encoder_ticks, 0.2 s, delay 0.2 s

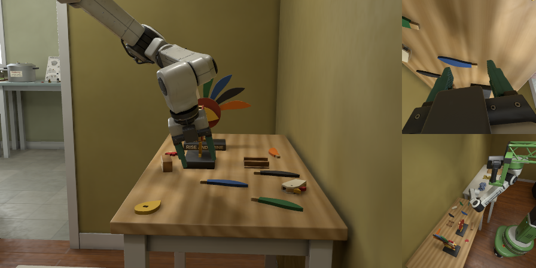R joints -59 61 113 113 -33 -97 21, 694 37 900, 21 37 -91, -96 -7 -25, 66. Torso joints 581. Base. Camera 767 -1060 1175, -6 98 -19, 100 6 0
1379,2740,3330,3332,1671,950,2284,66,581,0,0,2048

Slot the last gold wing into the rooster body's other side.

1492,2731,3392,3381,1708,881,2306,66,581,0,0,2048
